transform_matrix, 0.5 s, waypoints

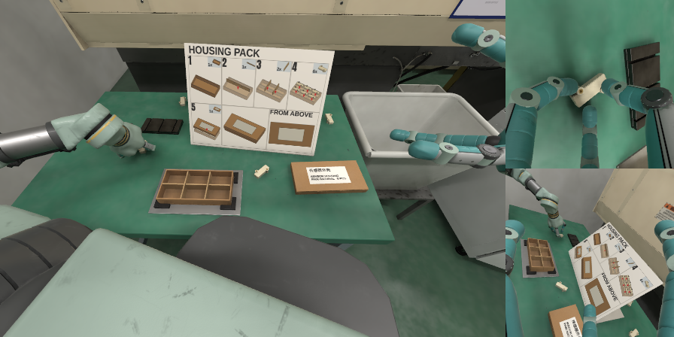R 359 -114 347, 19 98 -7, 98 -20 -4, 142, tips 0 -82 147, 71 41 147, -71 41 147. L 390 523 28, 44 36 -82, 64 51 57, 31, tips 0 23 147, 20 -12 147, -20 -12 146. Base. Head 19 53. Camera 93 25 503, 56 20 -81, 33 -94 0
right matrix: 0.058 0.979 0.194 0.359 0.062 -0.197 0.978 -0.114 0.996 -0.044 -0.072 0.347; gripper: 0.142; thumb: 0.000 -0.082 0.147; index: 0.071 0.041 0.147; middle: -0.071 0.041 0.147
left matrix: -0.628 0.640 0.443 0.390 0.778 0.514 0.361 0.523 0.003 0.571 -0.821 0.028; gripper: 0.031; thumb: 0.000 0.023 0.147; index: 0.020 -0.012 0.147; middle: -0.020 -0.012 0.146
base: 0.000 0.000 0.000
head: 0.335 0.933

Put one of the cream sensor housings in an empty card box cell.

right matrix: 0.058 0.979 0.193 0.359 0.062 -0.197 0.978 -0.114 0.996 -0.045 -0.072 0.347
left matrix: -0.618 0.646 0.447 0.390 0.786 0.507 0.354 0.522 0.002 0.570 -0.821 0.017; gripper: 0.014; thumb: 0.000 0.013 0.146; index: 0.012 -0.007 0.146; middle: -0.012 -0.007 0.146
